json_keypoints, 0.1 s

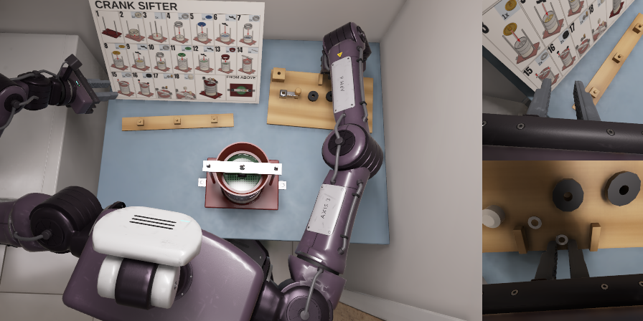R 700 -170 21, 13 4 -99, -31 95 0, 14. L 401 377 125, 52 -36 -78, -57 -82 0, 29. Base. Camera 115 -102 1109, 22 9 -97, 35 -94 0
{"right": {"points": [684.5, -175.1, 140.1, 705.4, -185.9, 21.2, 694.9, -153.6, 21.3]}, "left": {"points": [338.9, 420.2, 218.8, 386.8, 356.7, 125.6, 414.8, 397.3, 125.4]}, "base": [0.0, 0.0, 0.000]}

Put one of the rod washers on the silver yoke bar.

{"right": {"points": [684.1, -174.5, 141.3, 702.5, -178.3, 22.3, 696.3, -159.3, 22.4]}, "left": {"points": [339.0, 420.3, 218.7, 387.1, 356.8, 125.6, 415.0, 397.4, 125.4]}, "base": [0.1, 0.1, 0.000]}
